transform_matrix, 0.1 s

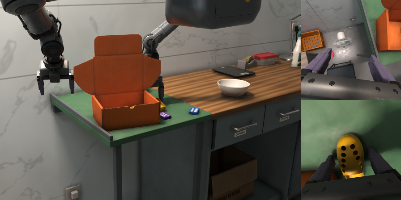R 466 -223 25, -10 3 -99, -33 -94 0, 84. L 432 317 204, 39 -27 -88, -57 -82 -1, 94. Base. Camera -669 971 587, 66 -68 -32, -72 -70 1
right matrix: 0.938 -0.331 -0.102 0.466 -0.329 -0.944 0.032 -0.223 -0.107 0.003 -0.994 0.025; gripper: 0.084
left matrix: 0.722 -0.573 0.389 0.432 -0.508 -0.820 -0.266 0.317 0.471 -0.006 -0.882 0.204; gripper: 0.094
base: 0.000 0.000 0.000

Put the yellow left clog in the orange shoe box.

right matrix: 0.938 -0.332 -0.098 0.466 -0.330 -0.943 0.032 -0.224 -0.103 0.003 -0.995 0.019; gripper: 0.053
left matrix: 0.722 -0.573 0.389 0.432 -0.507 -0.820 -0.267 0.316 0.471 -0.005 -0.882 0.204
